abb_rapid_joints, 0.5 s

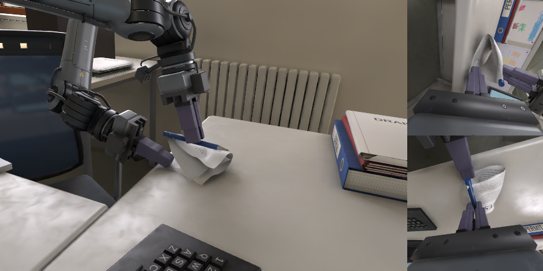R joints 25 6 -49 74 -29 -74 85, 499 -15 77, 30 -5 -95, 17 99 0, 9. L joints 23 0 -114 43 63 -37 -24, 442 -10 14, 93 -12 -34, 33 -5 94, 0. Torso joints 530. Base. Camera 599 -557 291, -14 92 -36, 98 18 7
T_ROB_R: MoveAbsJ [24.6,6.4,-49.0,73.6,-28.5,-73.9,84.9], vmax, fine, tool0;
T_ROB_R: g_MoveTo 9.0;
T_ROB_L: MoveAbsJ [23.4,0.5,-114.4,43.2,62.6,-36.6,-23.8], vmax, fine, tool0;
T_ROB_L: g_MoveTo 0.0;
Set_torso [529.7];
Set_base [0.0,0.0,0.0];

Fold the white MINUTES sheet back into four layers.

T_ROB_R: MoveAbsJ [25.3,6.1,-48.6,72.3,-28.6,-73.3,84.3], vmax, fine, tool0;
T_ROB_R: g_MoveTo 6.1;
T_ROB_L: MoveAbsJ [23.4,0.5,-114.3,43.2,62.3,-36.6,-23.7], vmax, fine, tool0;
Set_base [-0.1,-0.1,0.0];
